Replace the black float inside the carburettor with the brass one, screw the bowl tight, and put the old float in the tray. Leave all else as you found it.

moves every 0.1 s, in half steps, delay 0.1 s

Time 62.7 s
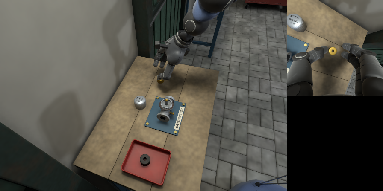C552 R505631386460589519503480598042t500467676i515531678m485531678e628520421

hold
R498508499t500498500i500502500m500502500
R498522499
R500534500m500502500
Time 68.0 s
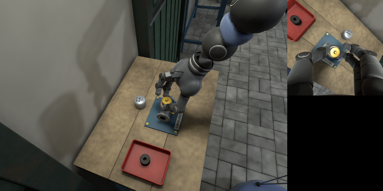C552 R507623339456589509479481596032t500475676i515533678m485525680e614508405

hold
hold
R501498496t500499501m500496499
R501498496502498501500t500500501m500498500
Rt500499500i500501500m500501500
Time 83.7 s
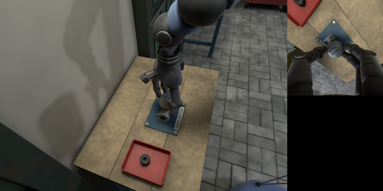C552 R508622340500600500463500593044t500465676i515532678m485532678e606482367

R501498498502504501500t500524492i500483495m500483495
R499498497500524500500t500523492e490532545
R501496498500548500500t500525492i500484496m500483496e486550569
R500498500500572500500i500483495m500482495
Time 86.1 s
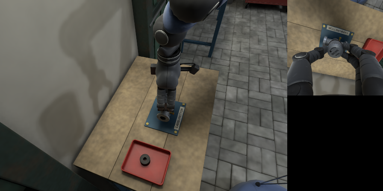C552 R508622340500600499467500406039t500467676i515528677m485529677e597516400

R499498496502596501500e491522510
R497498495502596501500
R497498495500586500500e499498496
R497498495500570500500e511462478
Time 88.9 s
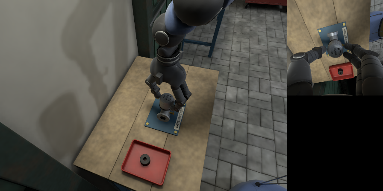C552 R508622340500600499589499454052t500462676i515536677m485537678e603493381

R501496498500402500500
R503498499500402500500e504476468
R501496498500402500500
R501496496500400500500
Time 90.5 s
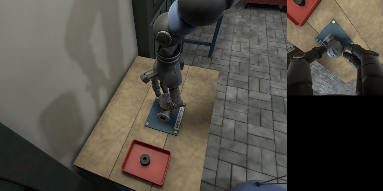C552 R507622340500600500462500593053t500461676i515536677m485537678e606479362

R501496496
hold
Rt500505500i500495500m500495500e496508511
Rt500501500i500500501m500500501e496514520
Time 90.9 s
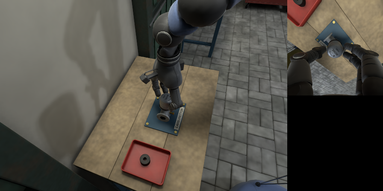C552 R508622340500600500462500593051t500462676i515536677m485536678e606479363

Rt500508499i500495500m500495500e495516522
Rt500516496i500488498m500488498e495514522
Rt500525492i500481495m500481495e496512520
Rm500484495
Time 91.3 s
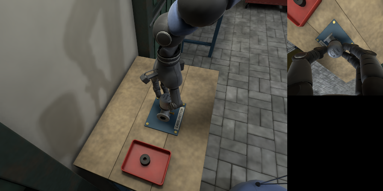C552 R508622340500600500462500593040t500467676i515529677m485530677e606482367

R500498500500508500500t500526491i500483495m500482494e494514519
R501498498500530500500m500482495e489538553
R500496500500554500500e488548565
R500496500500576500500
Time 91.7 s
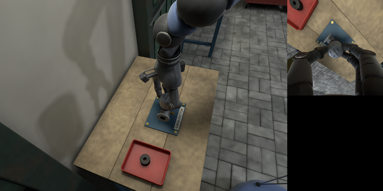C552 R508622340500600500483500599039t500468676i515529677m485529677e605488376

R501498498502592501500
R501498498502600501500
R501498498500600500500
R501498498500600500500e489530528
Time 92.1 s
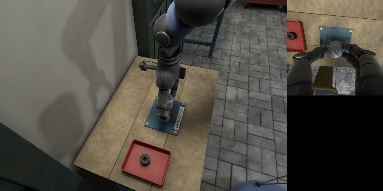C552 R508622340500600500552500586039t500468676i515529677m485529677e603494384

R501498498502600501500
R501498498502600501500
R501498498500600500500e490530524
R501498498500600500500
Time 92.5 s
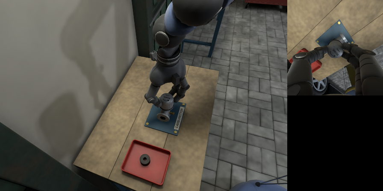C552 R508622340500600500596500527039t500468676i515529677m485529677e602500389

R503498497502600501500
R501498496502600501500e491528522
R501498496500600500500
R501498496500600500500e491528520
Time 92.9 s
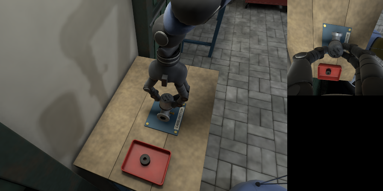C552 R508622340500600500589500454039t500468676i515529677m485529677e600506393

R501498496500598500500
R501498496502600501500
R501498496502600501500e490526518
R501498496502600501500
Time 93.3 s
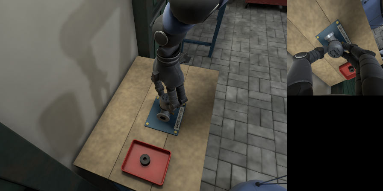C552 R508622341500600500534500406039t500468676i515529677m485529677e599511397

R500498494500598500500e491524514
R499498496500594500500
R499498496502594501500
R499498496502596501500e492524512
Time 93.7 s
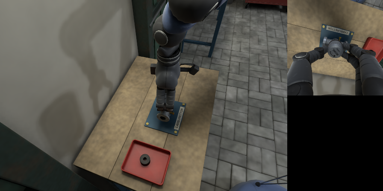C552 R508622341500600500463500407039t500468676i515529677m485529677e597516400

R499498496502596501500
R499498496502594501500e493520508
R499498496500584500500e502490494
R499498496500566500500e512456476
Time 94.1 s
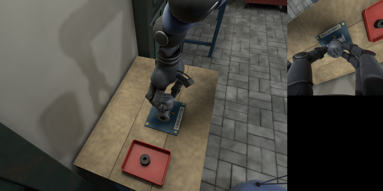C552 R508622340500600499413500451039t500468676i515529677m485529677e597518401

R499498496502540501500e510460476
hold
R499498497500502500500
hold
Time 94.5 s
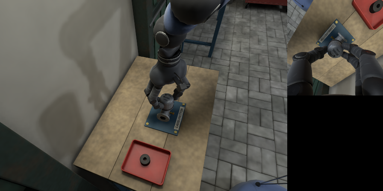C552 R508622340500600500405500468039t500468676i515528677m485529677e598513398

Rt500522493i500486496m500485496
Rt500509498i500494499m500494499e501494496
Rt500499500i500501500m500501500e503486490
Rt500498500i500502500m500502500
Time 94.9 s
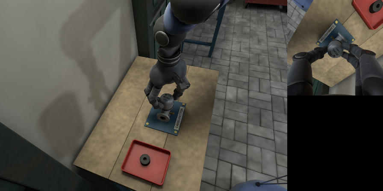C552 R508622340500600500405500468041t500466676i515529677m485530678e599511397

R501498498500496500500t500498500i500503500m500503500
R501498498500480500500t500497500i500504500m500504500
R501498496500456500500
R501496496500430500500i500503500m500503500e504484489
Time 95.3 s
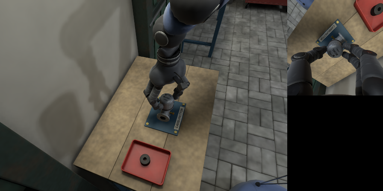C552 R508623340500600500412500453048t500463676i515533677m485533678e599510396

R501496496500412500500i500503500m500503500
R501496496500404500500e505476483
R501498498500402500500i500502500
R501496498500400500500e507476479
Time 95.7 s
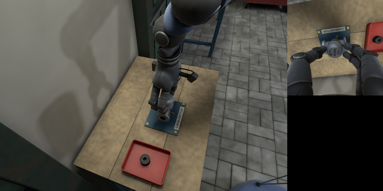C552 R508622340500600500463500407051t500462676i515536677m485536678e601504392

R503498499500400500500
R501496498500400500500e505476478
R501498498500400500500
R501498496500402500500e502476473
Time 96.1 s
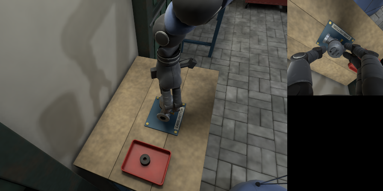C552 R508622340500600499537499407052t500462676i515536677m485536678e602498387

R501498496500402500500
R501496498500402500500
R501496498500400500500e503474472
R501498498500400500500
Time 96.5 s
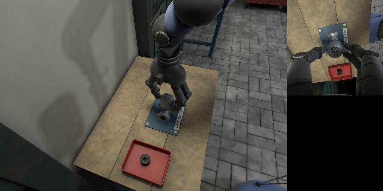C552 R508623340501600500590499457052t500462676i515536677m485536678e603492381

R501496498500402500500
R503498499500400500500e504476468
R501496498500400500500
R501496496500402500500
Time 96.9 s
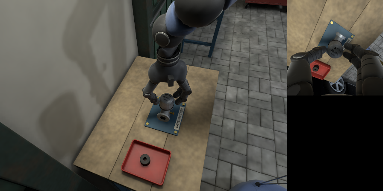C552 R508622340501600500596499529052t500462676i515536677m485536678e605486374

R501496496500398500500e503476463
R503498499500396500500
R503498497500396500500e502476461
R501496498500396500500
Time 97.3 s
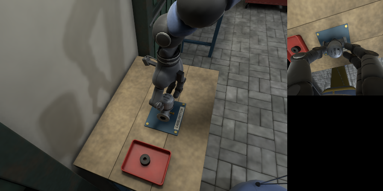C552 R508622340500600500548500588052t500462676i515536677m485536678e606481365

R501496498500396500500e501480458
R501498498498398499500
R501498498500414500500e497504501
R501496498500436500500e496520539
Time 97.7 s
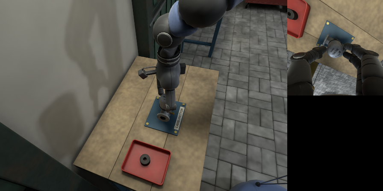C552 R508622340500600500477500597052t500462676i515536677m485536678e606478359

R503498499500466500500
R501498498500488500500e495510515
hold
hold
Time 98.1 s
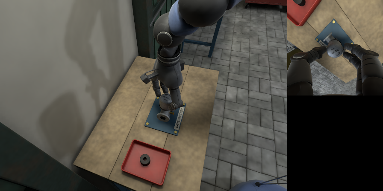C552 R508622340500600500462500592052t500462676i515536677m485536678e606480363

hold
hold
Rt500508500i500493500m500492500e494510513
R501498498500502500500t500512500i500489500m500489500e493514521
Rt500512500m500489500e495516523
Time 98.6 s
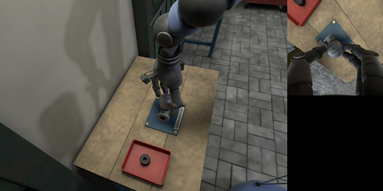C552 R508622340500600500462500593045t500465677i515533677m485533678e606481365

Rt500498500i500489501e493516521
Rt500510497i500496499m500495499
R501500498500504500500t500520493i500489496m500488496e494512513
R502500494500524500500t500530489i500485494m500483494e490534545
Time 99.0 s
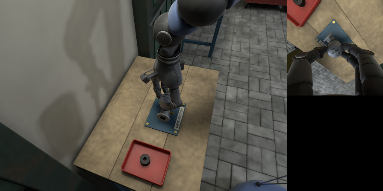C552 R508622340500600500463500593040t500465677i515528679m485528678e606483368

R501500496500548500500t500528490i500484494e481564584
R500498500500572500500i500481494m500480494e478580596
R500498500500590500500
R499498497502598501500i500482494
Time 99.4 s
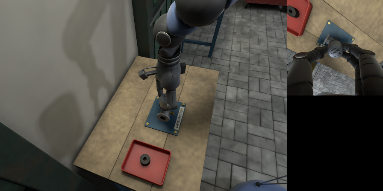C552 R508622340500600499504501600038t500468676i515528678m485529678e603495385

R499498497502600501500
R499498497500600500500
R501498498500600500500
R501498498500598500500e489528520
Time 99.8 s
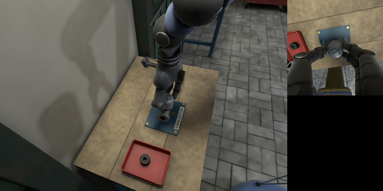C552 R508622340500600500570500571038t500468676i515528678m485529678e601502391

R501498498502600501500
R501498498502596501500
R501498498500592500500e494514511
R501498498500588500500
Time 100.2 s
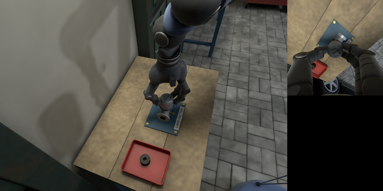C552 R508622340500600500600500506038t500468676i515528678m485529678e600506394

R501498498502592501500e494518511
R501498498502598501500
R501498496502598501500e493524517
R501498496502598501500
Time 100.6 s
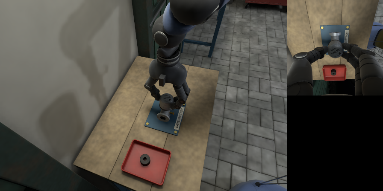C552 R508623340501600500580499440038t500468676i515528678m485529678e599510397

R501498496502598501500
R501498496499600502500e493526517
R501498496499598502500
R501498496502598501500
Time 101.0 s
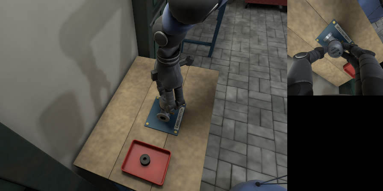C552 R508622340500600499518499402038t500468676i515528678m485529678e598516400

R499498496502598501500e489524509
R499498496500600500500
R501498496500590500500e499496496
R499498496500576500500e509458473
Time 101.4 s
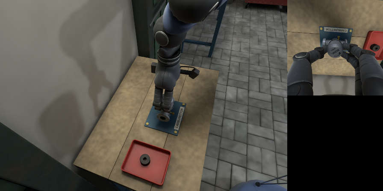C552 R508623341500600499448499415038t500468676i515528677m485528678e597518402

R499498496502562501500e513444464
R501498496502550501500e510460474
R501498496500542500500
R499498497500538500500e497504501
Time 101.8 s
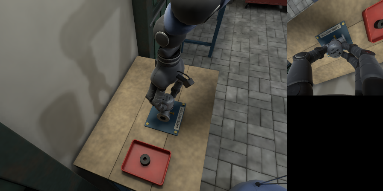C552 R508623340500600500417500445038t500468676i515528677m485529678e599510397

R499498497500534500500
R499498496500530500500
R499498496500522500500
hold
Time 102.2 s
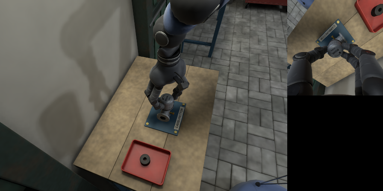C552 R508623340500600500407500464038t500467676i515528677m485528678e599511397

hold
Rt500524492i500484495m500483494
Rt500511497i500493498m500492498
Rt500499500i500501500m500500501
R499496497t500498500i500502500m500502500
R501484498t500498500i500503500m500503500
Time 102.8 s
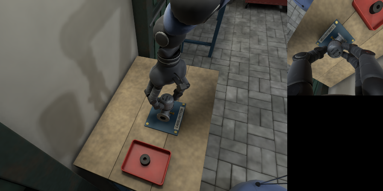C552 R508623340500600500406500467041t500465677i515529677m485529678e599511397

R503468499t500498500i500504500m500504500
R505450497501500504500t500492500i500511500m500511500e523466488
R510440495501500509500t500483500i500518501m500518500e542442480
R521436492505500518500t500477500i500524501m500524500e564448497
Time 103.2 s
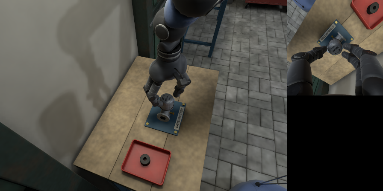C552 R508615340498600500406498467054t500460677i515536678m485536678e604503395

R532438491506500527500t500483500i500519500m500519500e577468522
R536444493505500531500e583480537
R537448491506500533500
R535454488507500532500
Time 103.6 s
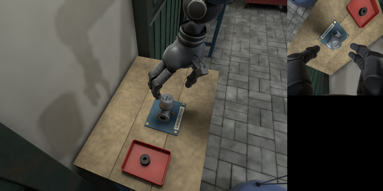C552 R514603339478597504408480467095t500440677i515557678m485557679e622497400

R533458489505500529500
R524470491503500522500
R514480494502500513500
R506490496503500505500
